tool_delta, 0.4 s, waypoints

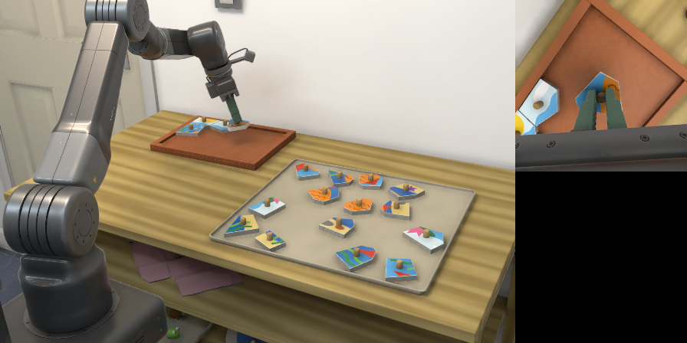R -88 598 1571, 26 96 6, 23 0 -97, 11. Base. Camera 683, -2 44 90, 100 5 0

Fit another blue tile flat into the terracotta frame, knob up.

R447428493496500517496 B500500500
